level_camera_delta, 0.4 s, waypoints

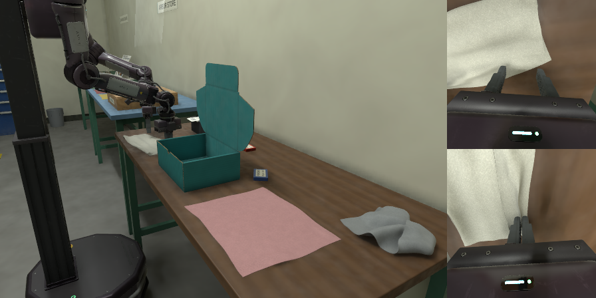R -245 432 1295, 0 100 1, 80 -1 60, 2. L -378 405 1473, 0 100 0, -28 1 96, 56. Base. Camera 446, 0 33 94, 100 0 0

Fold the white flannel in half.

R499503499500500500498 L499505500501477500500 B500500500
